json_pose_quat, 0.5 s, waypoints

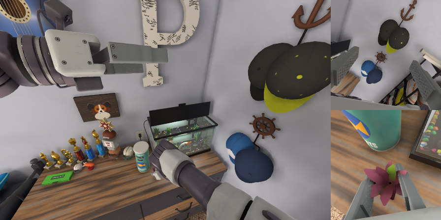R 622 -97 49, 53 39 -76, 59 -81 0, 38. L 397 -69 800, 26 -96 -7, -92 -27 30, 104. Camera 144 -27 828, 83 -27 -49, -31 -95 0
{"right": {"position": [0.622, -0.097, 0.049], "rotation": [0.109, -0.891, -0.290, -0.331], "gripper": 0.038}, "left": {"position": [0.397, -0.069, 0.800], "rotation": [0.491, 0.641, -0.353, 0.473], "gripper": 0.104}}

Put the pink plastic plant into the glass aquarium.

{"right": {"position": [0.622, -0.097, 0.093], "rotation": [0.108, -0.891, -0.291, -0.331], "gripper": 0.028}, "left": {"position": [0.397, -0.068, 0.800], "rotation": [0.490, 0.641, -0.353, 0.473]}}
